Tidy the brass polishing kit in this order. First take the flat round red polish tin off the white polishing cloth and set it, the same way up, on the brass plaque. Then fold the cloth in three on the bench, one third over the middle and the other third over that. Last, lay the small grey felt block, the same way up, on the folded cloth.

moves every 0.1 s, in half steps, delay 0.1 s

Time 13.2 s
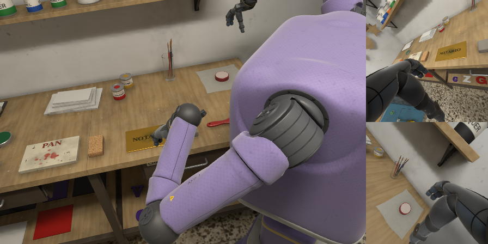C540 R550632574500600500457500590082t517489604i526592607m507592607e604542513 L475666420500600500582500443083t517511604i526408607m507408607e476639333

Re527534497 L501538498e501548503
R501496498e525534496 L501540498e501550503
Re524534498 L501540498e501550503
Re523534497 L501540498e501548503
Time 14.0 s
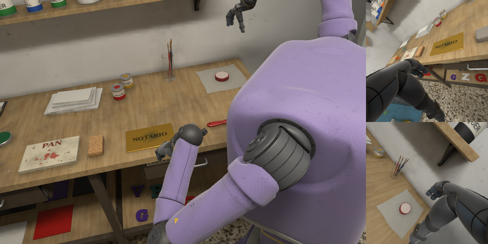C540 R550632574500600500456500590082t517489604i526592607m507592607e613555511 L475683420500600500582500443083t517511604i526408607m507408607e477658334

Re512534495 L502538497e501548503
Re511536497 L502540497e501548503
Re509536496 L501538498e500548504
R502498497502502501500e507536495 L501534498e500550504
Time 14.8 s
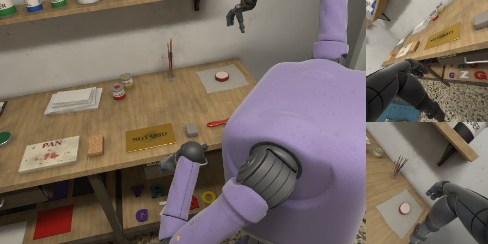C540 R550633574500600500457500590082t517489604i526592607m507592607e619570508 L475699420500600500583500444083t517511604i526408607m507408607e477679335

Re498526499 L501526498e500538504
Re498522499 L501524498e502532504
Re497522501 L502522497e502532504
R502500497e497520501 L502520497e502528504
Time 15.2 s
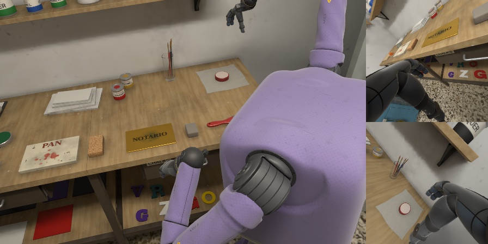C540 R550632574500600500457500590082t517489604i526592607m507592607e620577507 L475706420500600500582500443083t517511604i526408607m507408607e477690336

Re497518501 L501518498e502526504
L501514498e502522504
L501512498e505520503
L501510498e505518503
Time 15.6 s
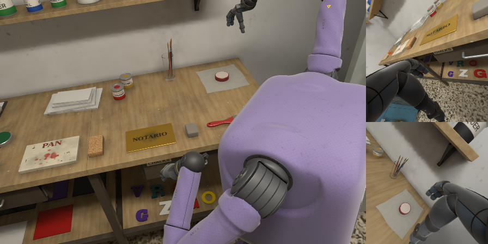C540 R550633574500600500457500590082t517489604i526592607m507592607e620580507 L475710420500600500583500444083t517511604i526408607m507408607e478694337

L501508498e505516503
R501500498 Le505512503
R501498498 L501500498
hold
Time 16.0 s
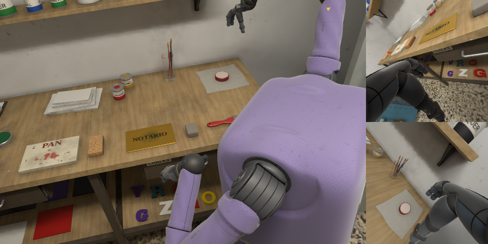C540 R550633574500600500457500590082t517489604i526592607m507592607e620581507 L475712420500600500583500444083t517511604i526408607m507408607e479697337

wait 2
Rt500498499i500502499m500502499
Rt500492497i500508496m500508496
Rt498486492i500515491m500513492
Rt500484489i500517488m500514491
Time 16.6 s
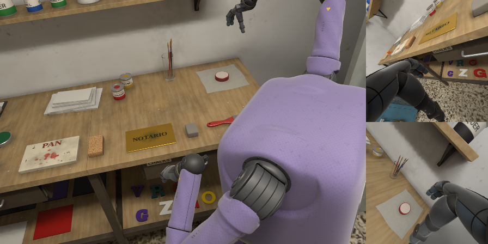C540 R550633574500600500457500590082t517485602i526597604m507597604e620581507 L475712420500600500583500444083t517511604i526408607m507408607e479697337

Rt499488490i500514489m500513490
Rt500493493m500508493
hold
hold
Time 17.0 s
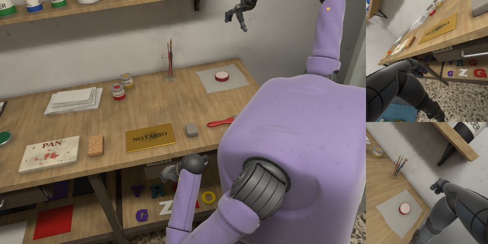C540 R550633574500600500457500590082t516470592i526612593m507612593e620581507 L475712420500600500583500444083t517511604i526408607m507408607e479697337

Rt501499499
R504498498
R508496502
R516492509502502501500
R527490518502504504500
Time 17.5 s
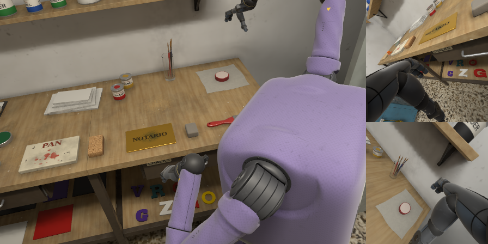C540 R551633575500600500457500590082t516469591i526613592m507613592e621582507 L475712420500600500583500444083t517511604i526408607m507408607e479697337

R536490525502504504500e525520512
R547492531504506505500e532528516
R555494536503508506500e539532516
R564500541503510506500e541538517
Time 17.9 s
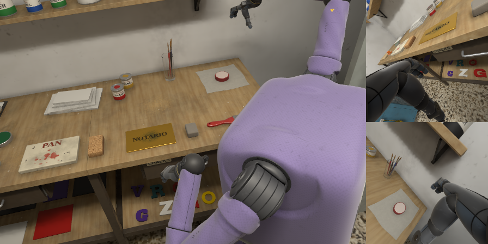C540 R559631581496600503461496592082t517469591i526613592m507613592e629587510 L475712420500600500583500444083t517511604i526408607m507408607e479697337

R569504544503510506500e543544518
R573514546502510508500e544552520
R573522549502510508500e544560523
R572534548501512505500e541568526
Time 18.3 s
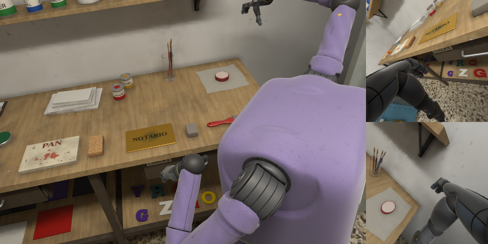C540 R574634592491599505468492595082t517469591i526613592m507613592e639599514 L475712420500600500583500444083t517511604i526408607m507408607e479697337

R568544546500512504500e533574526
R559556543499510506500e526580527
R547566538497508505500e515582530
R533574535496506502500e506586529
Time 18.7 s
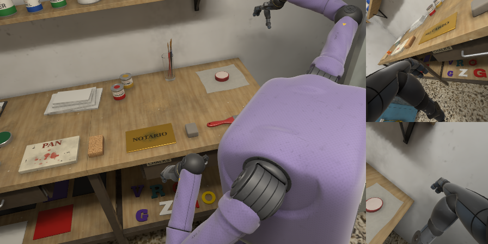C540 R586643601487599505476492597082t517469591i526613592m507613592e645612518 L475712420500600500583500444083t517511604i526408607m507408607e479697337

R517580531495504501500e496590530
R500582528495502501500e485590530
R483582522494500499500e471586530
R464582514495498497500e460582530
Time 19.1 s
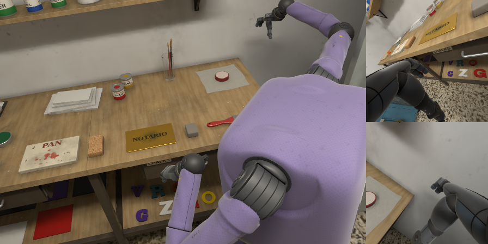C540 R590661609485599502479495598082t517469591i526613592m507613592e644630524 L475711420500600500583500444083t517511604i526408607m507408607e479697337

R448576510495496497500e452576528
R437564505496492495500e440566528
R426550501499490495500
R419544497499490495500
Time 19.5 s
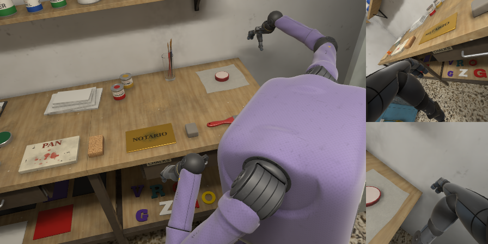C540 R579678612487599497475500597082t517469591i526613592m507613592e634646530 L475712420500600500583500444083t517511604i526408607m507408607e479697337

R414534492500490493500
R414524490501490494500
R416512489503490495500
R423506486504490493500
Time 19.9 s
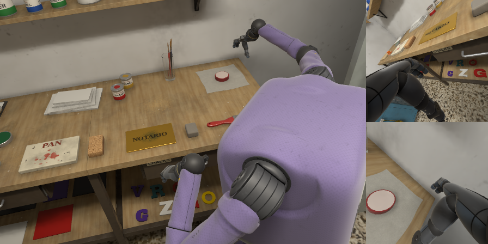C540 R561686611492600495467502595082t517469591i526613592m507613592e619656534 L475712420500600500583500444083t517511604i526408607m507408607e479697337

R428500484504490493500
R436494484504490493500
R445490487505492496500
R456490489504494498500
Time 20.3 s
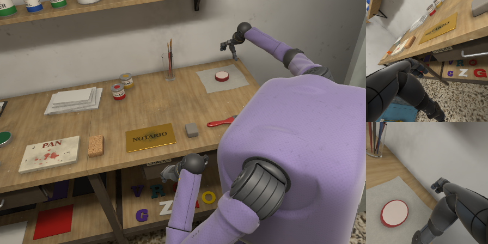C540 R543687609498600498460501591082t517469591i526613592m507613592e604658536 L475712420500600500583500444083t517511604i526408607m507408607e479697337

R469492489502496497500
R480494491
R491494495503498499500
R498496496
